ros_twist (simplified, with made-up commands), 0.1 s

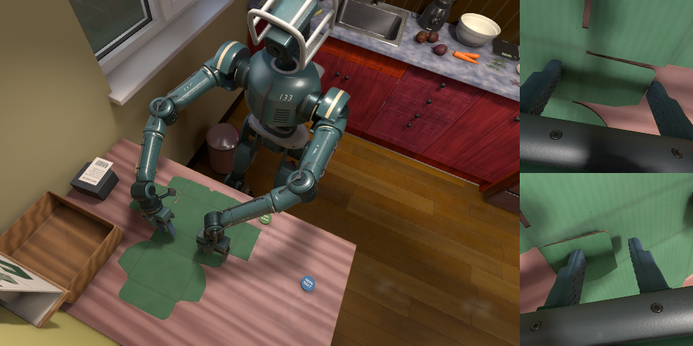R 637 -99 37, 15 39 -91, -14 92 37, 45. L 609 90 18, 20 6 -98, -14 99 3, 90. Base. Camera 798 297 1047, -49 -20 -85, -52 85 9

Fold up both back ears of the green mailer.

right_twist: {linear: {x: -0.001, y: 0.006, z: -0.018}, angular: {x: 0.03, y: 0.05, z: 0.01}}
right_gripper: {position: 0.046}
left_twist: {linear: {x: 0.005, y: -0.021, z: 0.013}, angular: {x: -0.51, y: -0.10, z: 0.00}}
left_gripper: {position: 0.090}
cmd_vel: {linear: {x: 0.000, y: -0.002}, angular: {z: -0.01}}
